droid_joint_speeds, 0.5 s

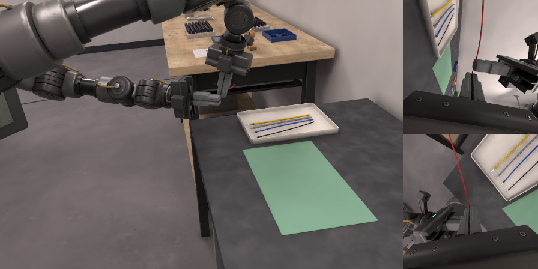R joints 110 42 -118 77 -73 32 110, 577 -370 134, -7 25 -97, 25 -93 -26, 1. L joints 55 -19 -79 53 -1 7 -40, 544 -370 123, 26 -97 0, 0 0 100, 3. Torso joints 673. Camera -179 -920 494, 68 57 -46, 61 -79 -8

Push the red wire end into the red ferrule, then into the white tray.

[0.00, 0.00, 0.00, 0.00, 0.00, 0.00, 0.00, 1.00, 0.02, -0.01, 0.01, -0.07, -0.02, 0.06, 0.01, 0.96, 0.000]
